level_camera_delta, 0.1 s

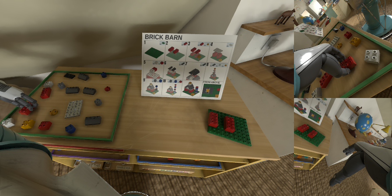R 455 257 -19, 0 100 0, 53 0 85, 96, tips 15 -12 123, 21 106 124, 4 106 125. L -566 429 316, 0 100 0, -100 0 7, 25, tips 15 -26 124, 23 -65 125, 5 -67 125. Base. Head 32 49. Camera 455, 0 76 66, 100 0 0

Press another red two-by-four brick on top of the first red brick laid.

R500500500t500500500 L510479500500500500485t504467487i497524491m500512496 B500500500
